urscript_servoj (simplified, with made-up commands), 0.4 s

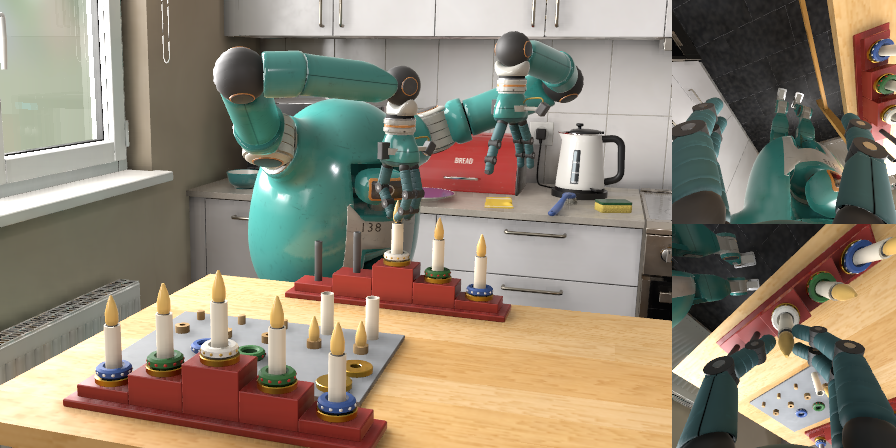R joints 119 70 -84 124 -64 84 -101, 344 -146 181, 0 0 -100, 100 -3 0, 17, tips 0 -18 146, 12 17 147, -12 17 147. L joints 111 69 -63 117 -62 101 -1, 350 155 250, 1 0 -100, 19 -98 0, 126, tips 0 75 145, 12 -74 147, -12 -74 147. Torso joints 475. Base. Camera 1485 -1167 467, -78 60 -20, 61 79 1
right: servoj([2.0751, 1.2213, -1.4658, 2.1667, -1.1212, 1.4698, -1.7670])
right: rq_move(220)
right: set_thumb([0.000, -0.018, 0.146])
right: set_index([0.012, 0.017, 0.147])
right: set_middle([-0.012, 0.017, 0.147])
left: servoj([1.9438, 1.2012, -1.0985, 2.0486, -1.0738, 1.7585, -0.0152])
left: rq_move(0)
left: set_thumb([0.000, 0.075, 0.145])
left: set_index([0.012, -0.074, 0.147])
left: set_middle([-0.012, -0.074, 0.147])
set_torso([0.475])
set_base([0.000, 0.000, 0.0000])

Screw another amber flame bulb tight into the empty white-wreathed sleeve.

right: servoj([1.9735, 1.2160, -1.3490, 2.1625, -1.1505, 1.5348, -2.6358])
right: rq_move(219)
left: servoj([1.9402, 1.2000, -1.1005, 2.0481, -1.0755, 1.7570, -0.0165])
set_base([0.000, 0.000, -0.0001])
